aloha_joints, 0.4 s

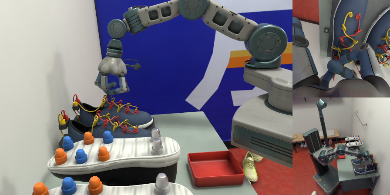R joints 32 -66 53 58 -20 57 -58, 622 281 136, 5 25 -97, -34 91 22, 84, tips 0 -126 136, 8 0 130, 0 -24 99, -7 0 130. Torso joints 573. Base. Camera -122 708 433, 72 -60 -34, -66 -75 -7
[0.557, -1.145, 0.921, 1.008, -0.345, 0.999, -1.011, 0.52, 0.000, -0.126, 0.136, 0.008, 0.000, 0.130, 0.000, -0.024, 0.099, -0.007, 0.000, 0.130, 0.573, 0.000, 0.000, 0.000]

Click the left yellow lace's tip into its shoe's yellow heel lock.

[0.643, -1.202, 0.910, 1.038, -0.329, 0.932, -1.127, 0.53, 0.000, -0.127, 0.135, 0.000, 0.000, 0.123, 0.000, -0.024, 0.098, 0.000, 0.000, 0.123, 0.573, 0.000, 0.000, 0.000]
